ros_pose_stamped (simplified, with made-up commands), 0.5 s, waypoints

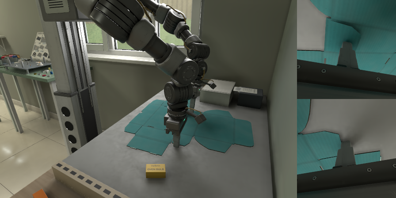R 520 -211 812, 0 1 -100, -8 -100 -1, 0. L 537 58 824, -2 -27 -96, -7 -96 27, 0. Base. Camera 625 -751 1224, -34 86 -39, 94 35 -3
right_pose: {position: {x: 0.5202, y: -0.2111, z: 0.8121}, orientation: {x: -0.999, y: 0.038, z: -0.001, w: 0.004}}
right_gripper: {position: 0.0000}
left_pose: {position: {x: 0.5373, y: 0.0575, z: 0.8238}, orientation: {x: 0.990, y: -0.036, z: -0.007, w: 0.139}}
left_gripper: {position: 0.0000}
base: {forward: 0.0000, left: 0.0000, turn_left: 0.000}

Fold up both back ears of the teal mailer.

right_pose: {position: {x: 0.5214, y: -0.2051, z: 0.8181}, orientation: {x: -0.999, y: 0.037, z: -0.001, w: 0.007}}
left_pose: {position: {x: 0.5375, y: 0.0567, z: 0.8140}, orientation: {x: 0.990, y: -0.036, z: -0.006, w: 0.139}}
base: {forward: -0.0001, left: 0.0000, turn_left: 0.000}
